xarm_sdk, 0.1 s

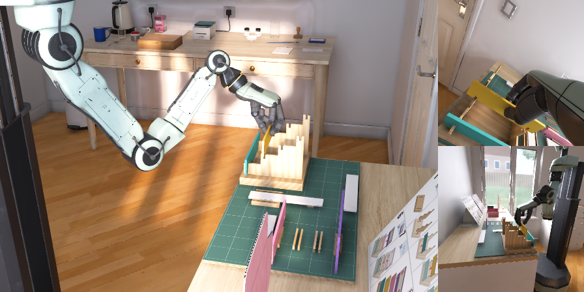R 598 321 149, 16 -2 -99, 97 -19 17, 1, tips 19 44 148, 30 64 150, 8 65 150, -13 51 67. Base. Camera 594 -1201 793, -9 90 -42, 100 9 -2
arm.set_servo_cartesian([597.8, 321.1, 149.2, 170.4, -0.5, 79.0])
arm.set_gripper_position(9)
arm.move_thumb(18.8, 44.4, 148.4)
arm.move_index(30.1, 64.3, 149.7)
arm.move_middle(7.7, 65.3, 149.5)
arm.move_ring(-13.3, 51.0, 67.2)
base.move(0.0, 0.0, 0.0)

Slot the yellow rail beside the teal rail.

arm.set_servo_cartesian([598.8, 321.9, 144.1, 170.1, -0.8, 79.0])
arm.set_gripper_position(0)
arm.move_thumb(20.5, 58.6, 143.6)
arm.move_index(29.4, 58.0, 147.9)
arm.move_middle(7.4, 60.4, 147.0)
arm.move_ring(-13.3, 51.1, 67.2)
base.move(0.1, 0.0, 0.0)
